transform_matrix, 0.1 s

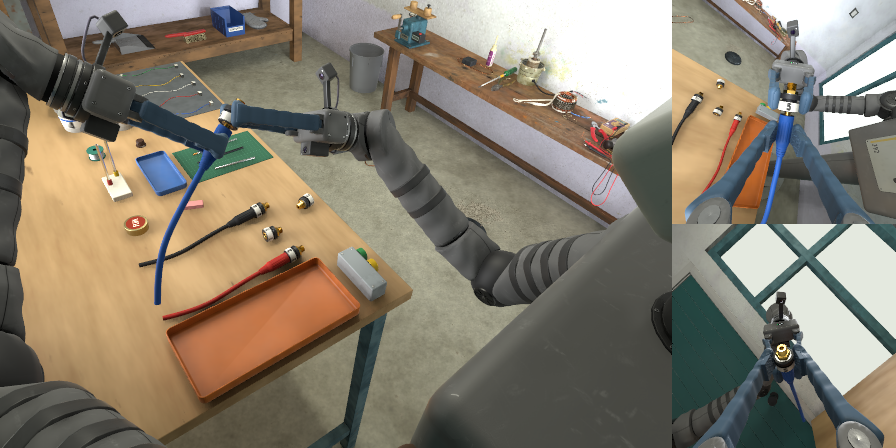R 572 -9 374, 24 91 34, 85 -3 -52, 28. L 560 40 352, -32 -76 -57, -87 0 49, 20. Camera 62 264 711, 52 -50 -69, -64 -76 6
right matrix: 0.463 0.853 0.239 0.572 -0.411 -0.032 0.911 -0.009 0.785 -0.520 0.337 0.374; gripper: 0.028
left matrix: 0.368 -0.874 -0.316 0.560 -0.649 0.001 -0.760 0.040 0.665 0.485 -0.567 0.352; gripper: 0.020

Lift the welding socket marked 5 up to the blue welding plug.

right matrix: 0.463 0.853 0.239 0.572 -0.411 -0.032 0.911 -0.009 0.785 -0.520 0.336 0.374; gripper: 0.000
left matrix: 0.374 -0.866 -0.333 0.560 -0.647 0.013 -0.762 0.038 0.664 0.501 -0.555 0.353; gripper: 0.000
